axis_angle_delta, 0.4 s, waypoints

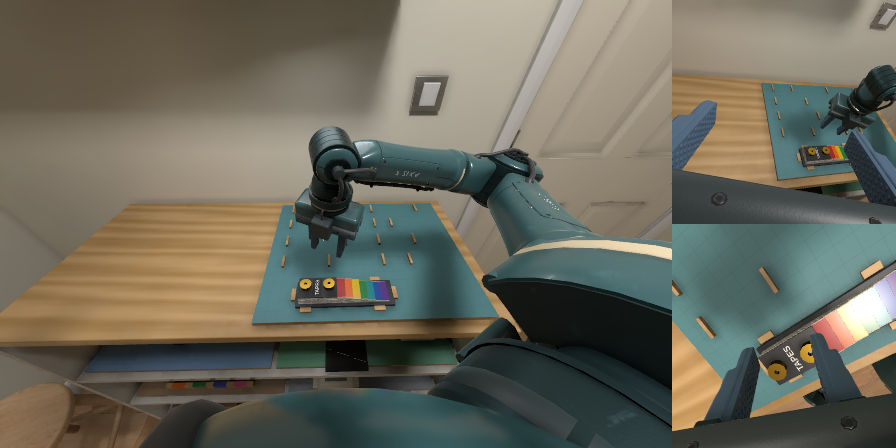R 390 -195 133, 15 -2 -99, -77 -63 -11, 45. L 344 134 422, 63 -66 -41, -72 -70 3, 110. Base. Head -31 40. Camera 102 -43 465, 66 -39 -64, -51 -86 0

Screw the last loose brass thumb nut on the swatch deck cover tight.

right position: 0.9 -6.6 5.1; rotation: -0.13 -0.99 0.00 8.9
left position: 0.0 0.0 0.0
base: 0.0 0.0 0.0
head: 0.2 0.0
